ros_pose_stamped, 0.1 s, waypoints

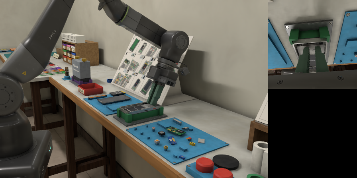R 528 71 48, -39 -17 -91, 39 -92 0, 11. Camera 340 -779 333, 14 95 -27, 99 -14 0
pose: {position: {x: 0.5278, y: 0.0707, z: 0.0478}, orientation: {x: 0.956, y: 0.196, z: -0.212, w: 0.044}}
gripper: {position: 0.0107}

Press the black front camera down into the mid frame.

pose: {position: {x: 0.5318, y: 0.0646, z: 0.0470}, orientation: {x: 0.955, y: 0.195, z: -0.220, w: 0.047}}
